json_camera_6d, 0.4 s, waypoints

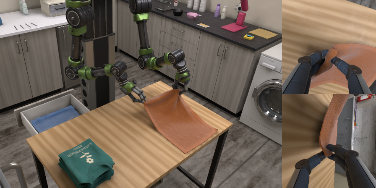R 10 40 1560, 76 65 -4, 45 -57 -68, 0, tips 0 -6 143, 12 3 146, -12 2 145. L 233 -11 1632, -12 78 62, 79 45 -41, 0, tips 0 7 146, 12 -8 148, -12 -8 148. Base. Camera 1851, 5 -83 -56
{"right": {"position": [0.010, 0.040, 1.560], "rotation": [0.469, -0.498, 0.729, 0.453, -0.573, -0.683], "gripper": 0.000, "thumb": [0.000, -0.006, 0.143], "index": [0.012, 0.003, 0.146], "middle": [-0.012, 0.002, 0.145]}, "left": {"position": [0.233, -0.011, 1.632], "rotation": [0.599, -0.439, 0.670, 0.792, 0.447, -0.415], "gripper": 0.000, "thumb": [0.000, 0.007, 0.146], "index": [0.012, -0.008, 0.148], "middle": [-0.012, -0.008, 0.148]}, "base": [0.000, 0.000, 0.000]}

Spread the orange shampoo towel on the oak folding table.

{"right": {"position": [-0.027, 0.035, 1.606], "rotation": [0.463, -0.501, 0.731, 0.489, -0.543, -0.682], "gripper": 0.000, "thumb": [0.000, 0.021, 0.126], "index": [0.012, -0.020, 0.132], "middle": [-0.012, -0.018, 0.133]}, "left": {"position": [0.201, -0.024, 1.666], "rotation": [0.603, -0.458, 0.654, 0.771, 0.546, -0.328], "gripper": 0.000, "thumb": [0.000, -0.017, 0.132], "index": [0.012, 0.012, 0.138], "middle": [-0.012, 0.011, 0.138]}, "base": [0.000, 0.000, 0.000]}
